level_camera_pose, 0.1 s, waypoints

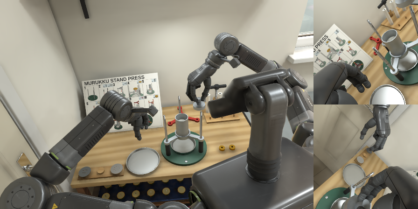R 114 481 694, 1 100 0, -98 1 -21, 8, tips 16 36 124, 23 57 124, 6 61 126, -10 43 56, -22 42 51. L -117 537 596, -1 100 0, -24 0 -97, 44, tips 15 -17 124, 23 -76 125, 6 -76 125, -10 -40 66, -22 -39 59. Base. Camera 794, -6 58 82, 99 11 0
R528620424501600500402501479008t500500500i500500500m500500500r500500500l500500500 L471634399499600500476500403044t500500500i500500500m500500500r500500500l500500500 B500500500

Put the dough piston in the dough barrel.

R523623429500600500403500477000t499515494i499495498m500487494l501499501 L471634399500600500476500403044l501501500 B500499500
